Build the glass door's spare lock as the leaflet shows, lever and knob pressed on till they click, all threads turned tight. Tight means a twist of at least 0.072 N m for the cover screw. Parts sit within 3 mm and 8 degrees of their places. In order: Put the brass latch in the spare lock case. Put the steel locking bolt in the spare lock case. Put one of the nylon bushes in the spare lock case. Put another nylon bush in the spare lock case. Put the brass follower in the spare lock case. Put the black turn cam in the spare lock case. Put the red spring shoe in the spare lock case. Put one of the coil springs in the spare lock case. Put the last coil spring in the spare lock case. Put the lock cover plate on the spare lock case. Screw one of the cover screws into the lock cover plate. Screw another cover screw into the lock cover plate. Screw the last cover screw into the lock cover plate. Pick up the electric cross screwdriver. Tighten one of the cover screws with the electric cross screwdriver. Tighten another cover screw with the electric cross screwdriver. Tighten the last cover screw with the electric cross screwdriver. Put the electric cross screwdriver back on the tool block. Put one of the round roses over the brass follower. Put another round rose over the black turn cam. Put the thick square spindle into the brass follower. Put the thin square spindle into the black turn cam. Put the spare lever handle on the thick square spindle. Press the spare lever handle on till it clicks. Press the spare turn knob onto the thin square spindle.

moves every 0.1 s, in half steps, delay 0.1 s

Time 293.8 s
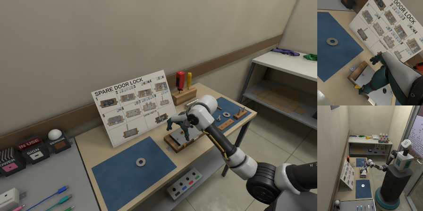C538 R522641372500600496423502564096t516490624i523604625m506601626r490540566l479539560e586630305

hold
hold
hold
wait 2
R500478500t500508501i500494501m500495500
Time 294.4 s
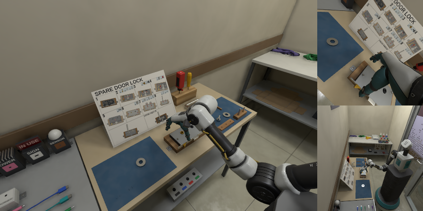C538 R522641372500600496423502564096t515488623i524606624m507606625r490540566l479539560e586630305

R500456500t500516501i500484501m500487500
R499442498500500500500t500515501i500485501m500487500
R500448497t500513500i500488500m500487500
R499458498t500506500m500495500
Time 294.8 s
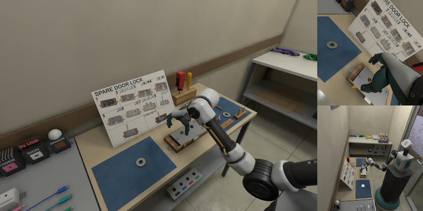C538 R522633372500600496423503564074t515503624i524591625m507594625r490540566l479539560e583628308

R499472498t500504500i500496500m500495500
R500486497t500503500i500499500m500499500
Rt500507500i499498500m500497500r500500498l500501498
Rt500502500i500499500m500499500r501500500l500500499
